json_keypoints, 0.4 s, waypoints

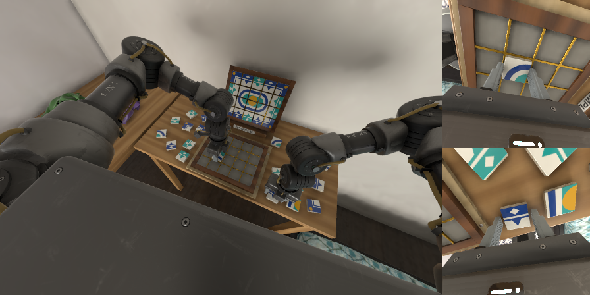R 338 -132 799, 0 0 -100, -22 -98 0, 57. L 434 147 813, 0 1 -100, 99 -10 0, 48. Base. Camera 116 23 1413, 51 17 -84, 33 -95 0
{"right": {"points": [338.0, -131.6, 919.3, 346.3, -94.1, 799.3, 329.5, -169.0, 799.3]}, "left": {"points": [434.8, 146.3, 933.5, 468.0, 143.4, 813.3, 400.5, 150.4, 813.6]}, "base": [0.0, 0.0, 0.000]}

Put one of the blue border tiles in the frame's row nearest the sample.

{"right": {"points": [338.0, -131.7, 922.7, 344.7, -102.0, 802.7, 331.4, -161.2, 802.6]}, "left": {"points": [435.4, 146.4, 936.7, 473.9, 143.0, 816.6, 396.2, 150.9, 816.8]}}
